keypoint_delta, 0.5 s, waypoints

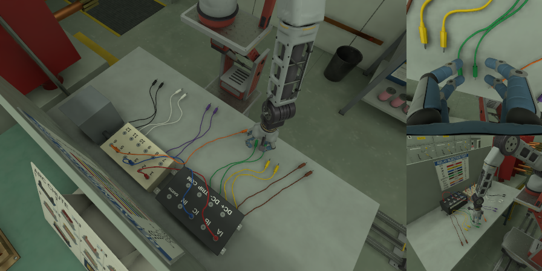R 238 779 360, 0 100 0, -95 0 32, 40, tips 19 -28 147, 18 28 147, -18 28 146, -18 -28 146. Base. Camera 830, 1 89 45, 100 -1 0

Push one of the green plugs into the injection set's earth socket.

R499503500506500497498501500t500500500i500501500m500501500r500499500 B500500500
